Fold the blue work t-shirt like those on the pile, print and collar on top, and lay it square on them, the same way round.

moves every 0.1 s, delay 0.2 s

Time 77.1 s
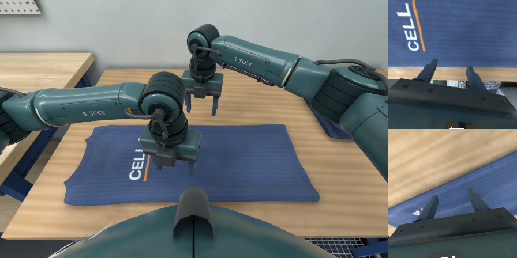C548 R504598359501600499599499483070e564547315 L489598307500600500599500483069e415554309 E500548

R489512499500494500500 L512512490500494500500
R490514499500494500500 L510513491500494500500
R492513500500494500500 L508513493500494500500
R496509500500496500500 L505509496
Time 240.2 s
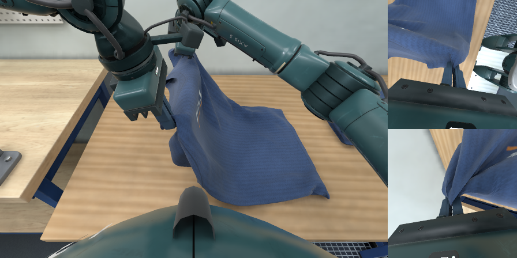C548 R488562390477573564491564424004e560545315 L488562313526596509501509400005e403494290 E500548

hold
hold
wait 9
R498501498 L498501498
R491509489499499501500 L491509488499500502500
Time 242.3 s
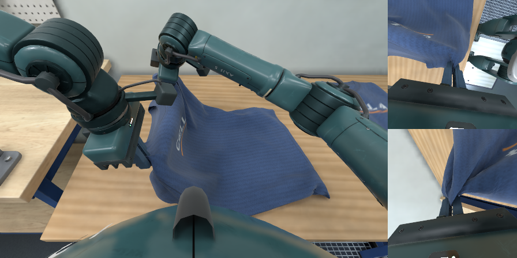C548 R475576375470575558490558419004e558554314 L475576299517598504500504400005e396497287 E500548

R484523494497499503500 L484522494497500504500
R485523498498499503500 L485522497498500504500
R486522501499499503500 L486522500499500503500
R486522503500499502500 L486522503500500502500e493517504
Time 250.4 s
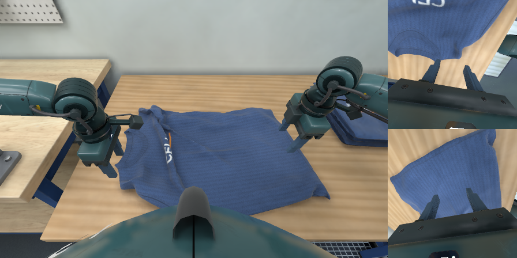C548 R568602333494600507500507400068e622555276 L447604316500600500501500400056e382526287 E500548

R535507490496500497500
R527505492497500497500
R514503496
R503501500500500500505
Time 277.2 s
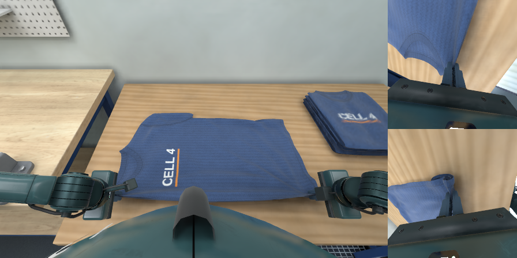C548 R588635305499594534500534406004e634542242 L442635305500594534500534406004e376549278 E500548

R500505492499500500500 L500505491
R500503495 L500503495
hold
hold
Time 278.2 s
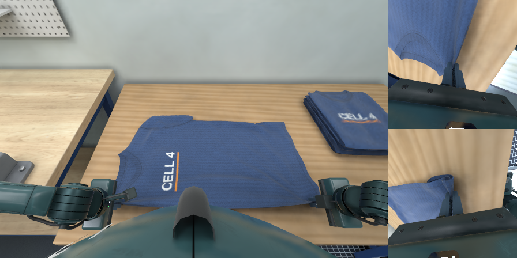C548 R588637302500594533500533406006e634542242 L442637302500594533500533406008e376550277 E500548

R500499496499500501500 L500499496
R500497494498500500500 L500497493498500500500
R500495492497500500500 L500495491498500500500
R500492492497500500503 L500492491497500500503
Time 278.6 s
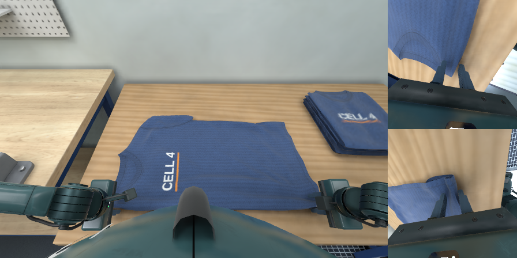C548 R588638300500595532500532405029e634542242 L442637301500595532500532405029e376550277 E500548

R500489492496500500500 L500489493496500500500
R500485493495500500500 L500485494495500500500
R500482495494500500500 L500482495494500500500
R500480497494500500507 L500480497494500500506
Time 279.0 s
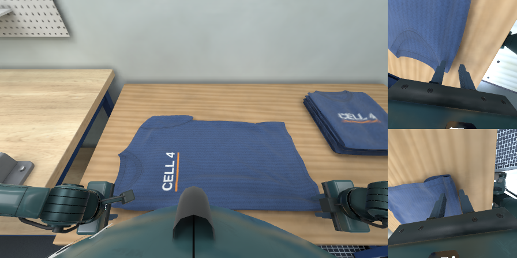C548 R589634297500596528500528404032e634538240 L442634297500596528500528404032e374549275 E500548

R500479502495500500500 L500479502494500500500
R500480508495500500504 L500480507495500500505
R500480516495500500500 L500480516496500500500
R500479523495500500504 L499480523496500501504
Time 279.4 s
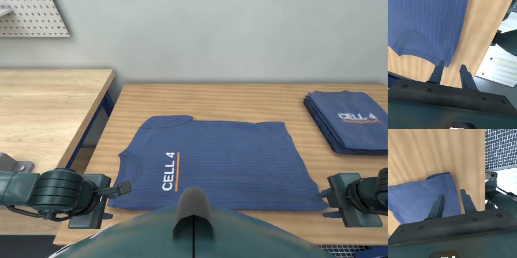C548 R589625296500598520500520402042e634534239 L442625297500598519500519402042e373543274 E500548

R500480529496500500500 L499480530496500501500
R500481533496500500505 L500481533495500500505
R499482536496500501500 L501482536495500500500
R499485537496500501504e493523530 L500485537496500500504
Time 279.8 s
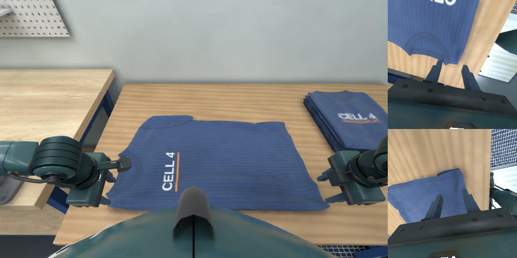C548 R589617306500599513500513401051e634541245 L442617307500599513500513401051e375538278 E500548

R499489535496500500500e491521532 L500489535496500500500
R500493533496500499500 L500493533496500500500
R500497530497500500500 L500497531
R500499529498500500504 L500499529499500500504
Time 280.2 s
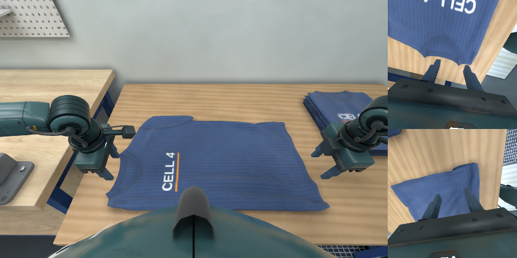C548 R589612320499600508500508400056e631549254 L442612320500600507500507400056e378536283 E500548

R500500528 L500500528499500500500
R500501528 L500500528499500500500
R501501527499500500500 L500501528
R502501527499500500504 L500501528499500500504e512498513
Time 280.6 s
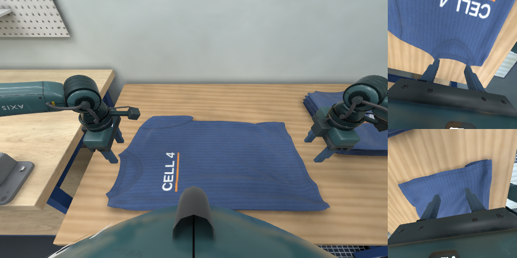C548 R589611333499600504500504400060e626556267 L442611334500600504500504400060e384536290 E500548

R502501528 L500501528e514498514
R501501528500500500500 L500501528
R501502527499500500500 L500502528499500500500
R502502527499500499504 L501502528499500500504
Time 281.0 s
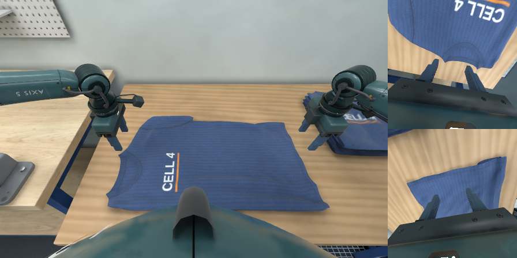C548 R589612345499600503500503400064e620559276 L442611345500600502500502400064e390536296 E500548

R502503527 L501503527
R502503527499500500500 L500503527500500500500
R503503527 L500503528499500500500
R502504525 L501504526
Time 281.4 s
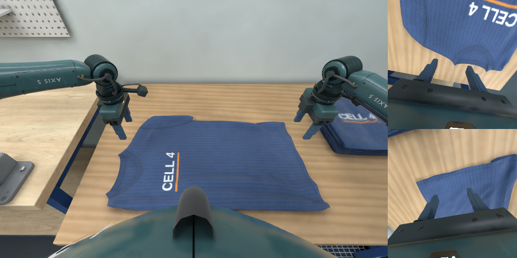C548 R590612356500600501500501400068e613560286 L442612357500600501500501400068e396537302 E500548

R501503516 L501503516
R500501506500500500505 L500501506501500500505
hold
hold
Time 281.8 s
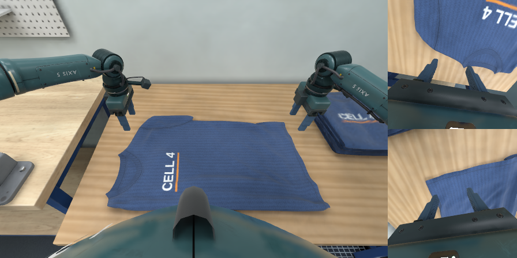C548 R591614364499600500500500400068e608560291 L442613365500600500500500400068e402539305 E500548

R501500500500500499497 L500500500500500500497
hold
hold
hold
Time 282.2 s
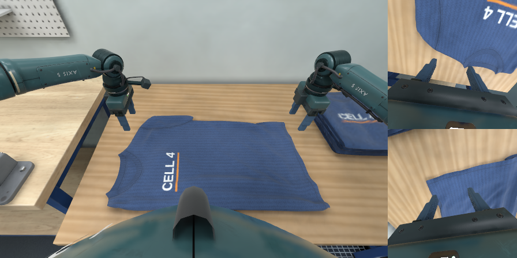C548 R591614364500600500500500400070e608560291 L442613365500600500500500400070e402539305 E500548

R500502500 L500502500
R500508500e501507500 L500508500e500506500
R500516500e501516500 L500516500e500515500
R500523500e500524499 L500523500e500523500
R500528501e499525499 L500527500e501525500
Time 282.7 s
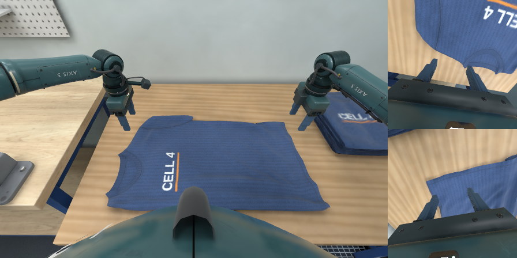C548 R591614364500600500500500400070e608561291 L442613365500600500500500400070e402540305 E500548

R499528500e499524500 L500528500e501525500
R500525500e500523500 L500526500e501524500
R500522500e501522499 L500522500e500522500
R501522500e501523499 L500522500e500523500
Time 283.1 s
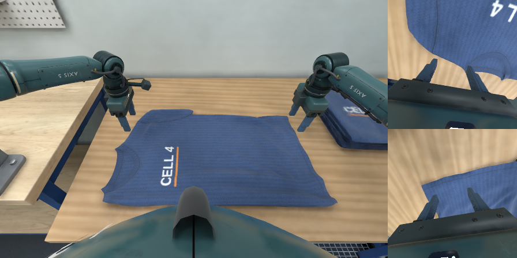C548 R591615365500600500500500400070e608560291 L442615365500600500500500400070e402539305 E500548

R500519500e501523499 L500520500e499522500
R500513500e501517500 L500513500e499516499
hold
hold
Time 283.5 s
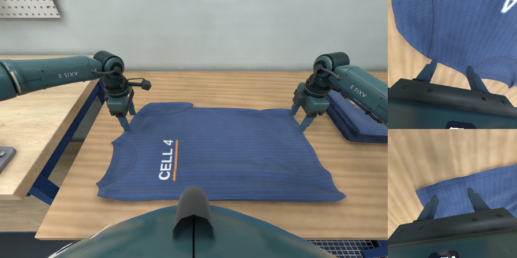C548 R591614364500600500500500400070e608561291 L442614365500600500500500400070e402539305 E500548

hold
hold
hold
R500506501 L500507500
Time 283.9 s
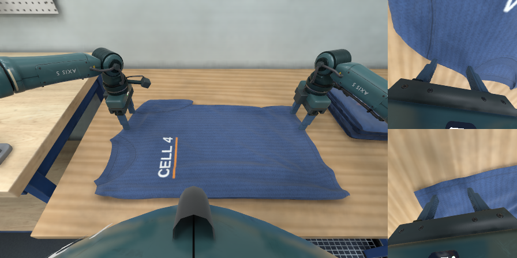C548 R591613365500600500500500400070e608559291 L442612365500600500500500400070e402538305 E500548

R501512502 L499513500
R501514502 L499514500
R501511502 L500511501
R501507501 L500508500
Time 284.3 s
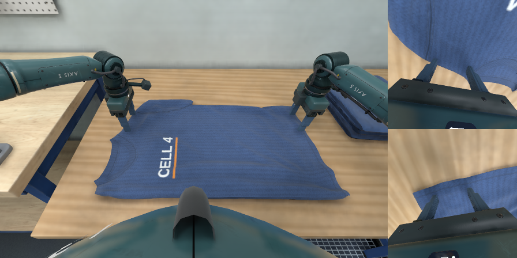C548 R591616365500600500500500400070e607561292 L442616365500600500500500400070e402540305 E500548

R500505501 L500505500
L500503500
hold
hold
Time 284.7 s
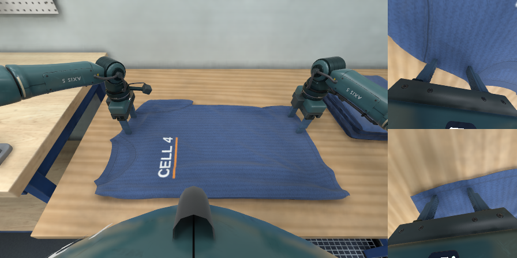C548 R591618366500600500500500400070e607561292 L442618366500600500500500400070e403541306 E500548

R500503500500500500495 L500502500500500500495
hold
hold
R500503499
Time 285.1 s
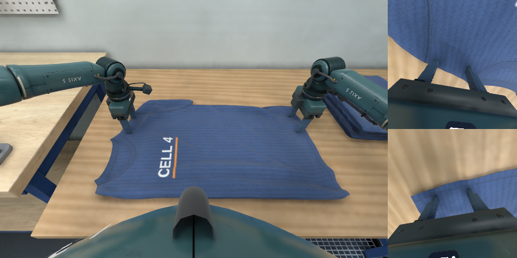C548 R591618366500600500500500400065e607561292 L442618366500600500500500400065e403541306 E500548

R500503499500500500495 L500502500500500500494
L500502499
R500503498499500500495 L499502499500500500495
R500503497 L499502498
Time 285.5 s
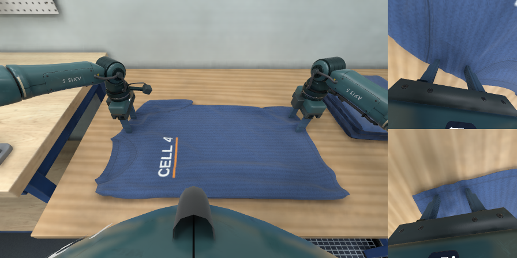C548 R591618366500600501500501400060e607561292 L442618365500600500500500400059e403541306 E500548

R500503497500500500494 L500502498500500500495
R500503496 L500502497
R501503496500500500495 L500502497500500500495
R501503496 L499502496
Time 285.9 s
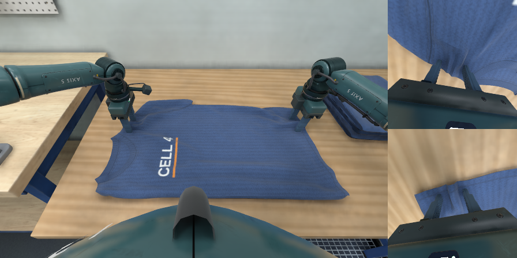C548 R591618365500600501500501400049e608561291 L442618365500600500500500400050e402541305 E500548

R501503496499500500495 L499503496500500500495
R500503495 L499502495
R500503495499500500495 L500502495499500500495
R500503495 L500502495
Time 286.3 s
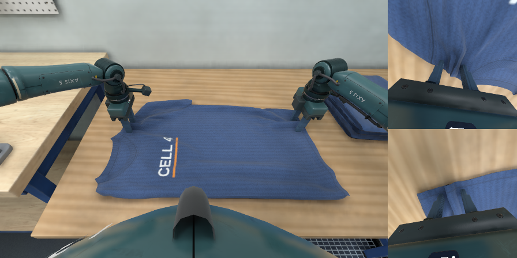C548 R591618364500600500500500400040e608561290 L442618363500600501500501400040e401541305 E500548

R501503495500500500495 L500502496500500500495
R501503494 L499502495
R501503494499500500495 L499502495500500501495
R500503495 L499502495
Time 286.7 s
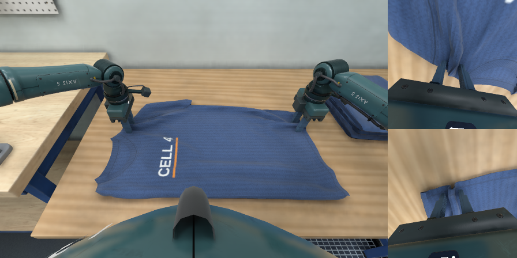C548 R591618362500600501500501400030e610561289 L442618362501600500500500400030e400541304 E500548

R500503495499500500495 L500503496500500500495
R500503494 L500502495
R500503495500500500494 L499502496499499500494
R500503495 L500502496
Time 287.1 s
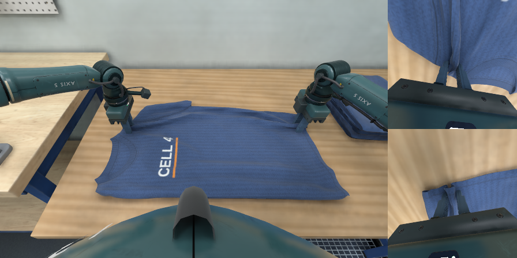C548 R591618360500600500500500400020e611562288 L442618360500600501500501400020e399540303 E500548

R500503496499500500495 L500502496500500500495
R500503496 L500502496
R500503496499501500497 L499502497500500500497
L500502497
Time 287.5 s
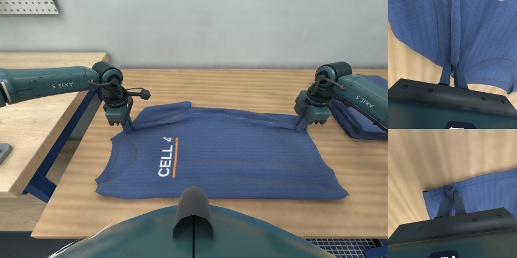C548 R591618359500600500500500400010e612562286 L442618358500600501500501400010e398540303 E500548

R501503497
hold
L499502499
hold
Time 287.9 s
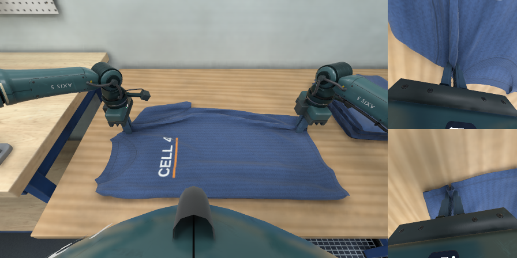C548 R591618358500600500500500400006e613562286 L442618358500600501500501400006e397540302 E500548

hold
hold
R500503498
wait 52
R500496496 L499495496
R501488493 L499487493
R501482491500500501495 L500480492
R500480491 L500479491
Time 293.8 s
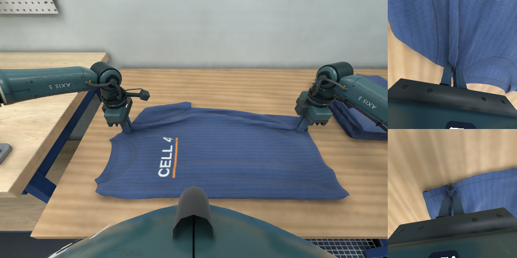C548 R591616356500600500500500400006e614561284 L442616356500600500500500400006e396539301 E500548

R500480490 L500480490
R500480489 L500480489
R501479487499500500500 L500479488499500500500
R500479485 L500479486498500500500
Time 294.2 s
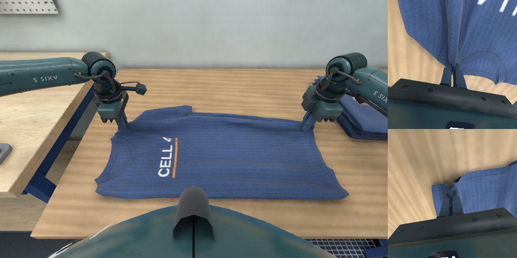C548 R591609353499600500500500400004e616559282 L442609353500600501500501400006e393536299 E500548

R500478483498500500500 L500479483498500500500
R500478481 L499478481498500500500
R500478480498500500500 L499478480497500501500e492487491
R501478480497500500500 L500478480
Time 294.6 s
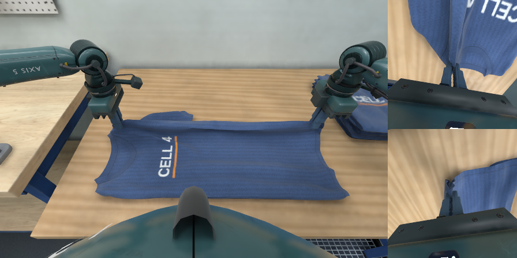C548 R591599345499600498500498400004e621554277 L442599345500600498500498400006e389531295 E500548

R501478480 L500479479498500500500
R500479479498500500500 L499479479498500500500
R500479479498500500500 L499479479497500500500
R501479480497500500500 L500479480
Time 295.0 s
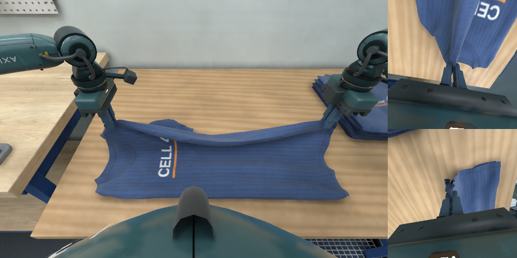C548 R592590337500600496500496400004e624551273 L442590337500600496500496400006e385527291 E500548

R501479481 L500479480498500500500
R500479480498500500500e507487489 L499479480498500500500
R500480480498500500500e506487490 L499480480497500500500
R501481480497500500500e505490491 L500481481
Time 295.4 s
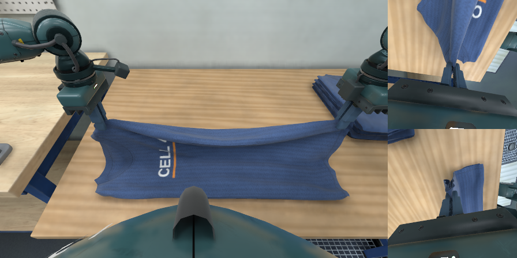C548 R592581328500600493500493400004e627547269 L442581328500600493500493400006e382524287 E500548

R501483481 L500483481498500500500
R500485481498500500500 L500485481498500500500
R500486481498500500500 L500487481498500500500
R500488481 L500488481
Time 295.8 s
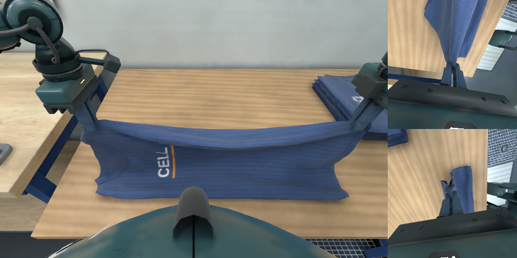C548 R592575321500600491500491400004e629544265 L441575321500600491500491400006e380522284 E500548

R500489481 L500489481498500500500
R500490482499500500500 L499490482
R500491482498500500500 L500490482
R501491482e505491487 L500491482499500500500
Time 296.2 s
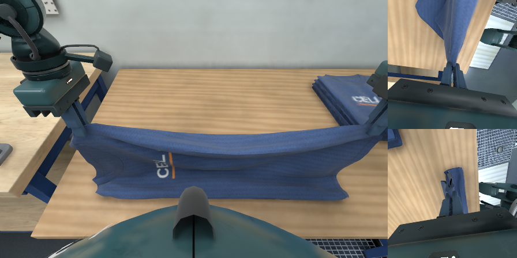C548 R592570313500599489500489401004e630542261 L442570314500599489500489401006e378521281 E500548

R501492482e504490486 L500492482498500500500
R500493483499500501500e504492487 L500493483
R499495483e503494488 L500495483
R500496484498500500500 L500497484499500500500
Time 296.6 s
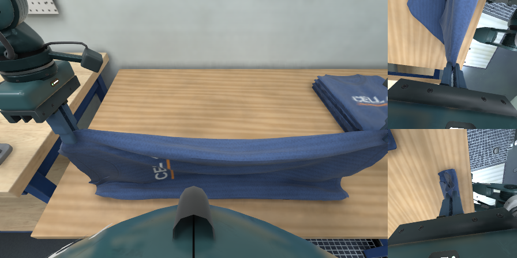C548 R592566305500599488500488401004e632538254 L442566305500599487500487401006e376520277 E500548

R501498489 L499498489
hold
hold
hold
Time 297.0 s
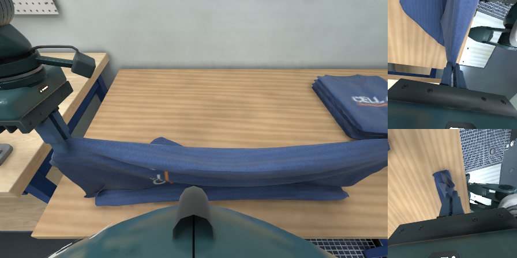C548 R592565301500599486500486401004e633537251 L441565301501599487500487401006e375521275 E500548

hold
hold
hold
hold
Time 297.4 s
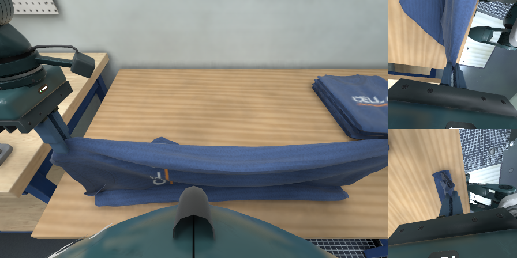C548 R592565301500599486500486401004e633537250 L441565301501599487500487401006e375521275 E500548

hold
hold
hold
hold
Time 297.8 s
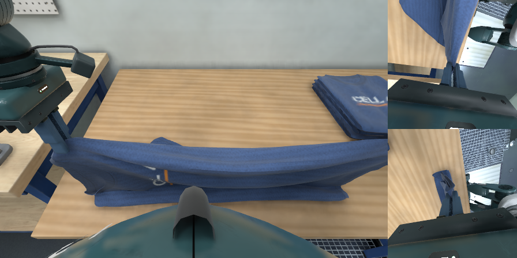C548 R592565301500599486500486401004e633537250 L441565301501599486500486401006e375521275 E500548

hold
hold
hold
hold
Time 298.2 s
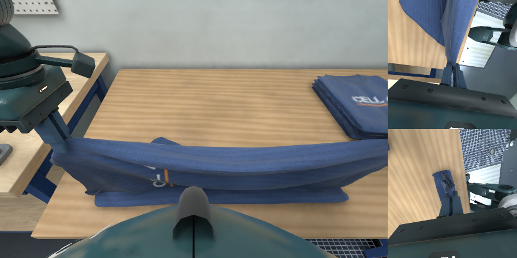C548 R592565301500599486500486401004e633537250 L441565301501599486500486401006e375521275 E500548

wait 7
R500502503 L500502503
R501504506 L499504506
R501507509 L499507509
R501509511 L499509511
R501511515 L499512515e504499506
